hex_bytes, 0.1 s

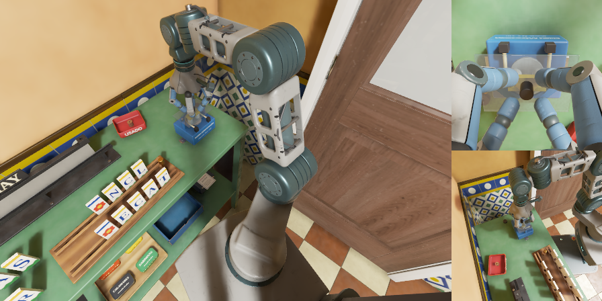R -117 518 558, 0 100 0, -100 0 -10, 34, tips 0 -26 158, 26 0 157, 0 27 157, -26 0 157. Base. Camera 636, 0 81 59, 100 0 0

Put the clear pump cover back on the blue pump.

7CC7FB77F8008007AAC378008008008008008008008008007EE8007FB800800800
